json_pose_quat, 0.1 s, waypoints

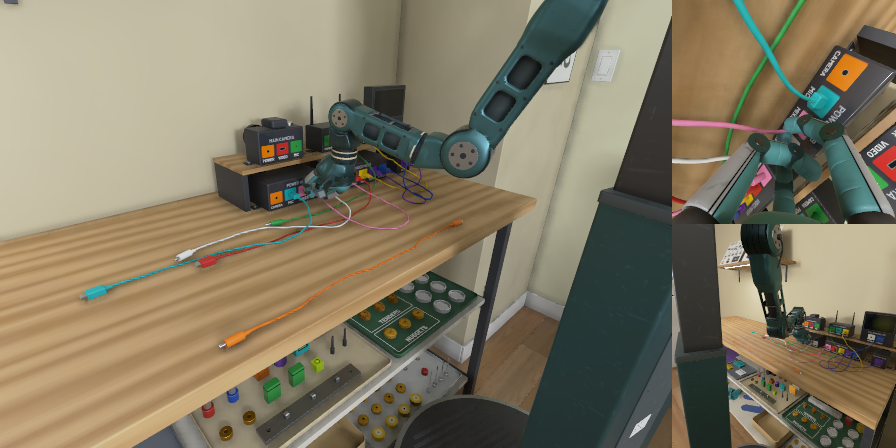R 522 256 35, 68 18 -71, 68 19 71, 16, tips 0 29 105, 8 5 150, -9 5 151. Base. Camera -311 623 370, 81 -41 -42, -45 -89 1
{"arm": {"position": [0.522, 0.256, 0.035], "rotation": [0.233, 0.561, 0.734, 0.303], "gripper": 0.016, "thumb": [0.000, 0.029, 0.105], "index": [0.008, 0.005, 0.150], "middle": [-0.009, 0.005, 0.151]}, "base": [0.000, 0.000, 0.000]}

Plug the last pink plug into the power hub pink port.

{"arm": {"position": [0.521, 0.256, 0.036], "rotation": [0.234, 0.564, 0.732, 0.303], "gripper": 0.018, "index": [-0.011, -0.006, 0.137], "middle": [0.010, -0.006, 0.137]}}
